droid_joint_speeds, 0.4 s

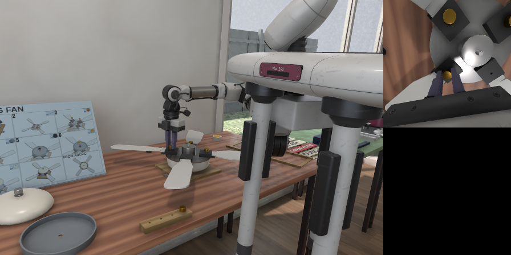R joints 25 108 -81 117 -70 89 -27, 574 247 105, 0 -1 -100, -86 -50 0, 20. Torso joints 505. Base. Camera -510 637 490, 88 -39 -25, -40 -92 4

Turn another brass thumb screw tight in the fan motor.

[-0.01, -0.01, -0.01, -0.01, 0.00, 0.00, 2.24, 0.89, 0.003, 0.000, 0.000, 0.000]
